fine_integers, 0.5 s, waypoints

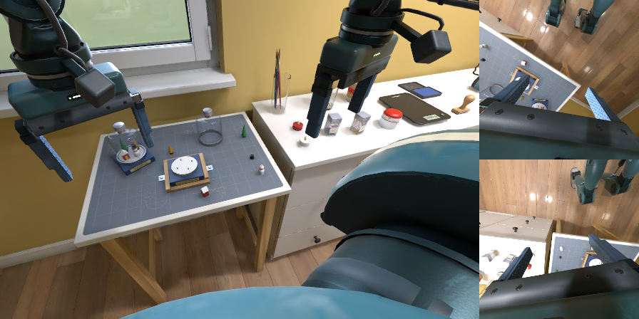R 247 -376 325, 0 0 -100, 0 100 0, 110. L 413 -44 303, 0 0 -100, 0 100 0, 110. Base. Camera 92 -49 530, 57 -44 -69, -61 -79 0
24719,-37607,32483,1,31383,-26,11000,41278,-4406,30329,-22,31380,-27,11000,0,0,0

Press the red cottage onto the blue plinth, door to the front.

24883,-37683,32383,-2,31413,-5,11000,41443,-4482,30233,-24,31409,-7,11000,11908,-2598,-1946
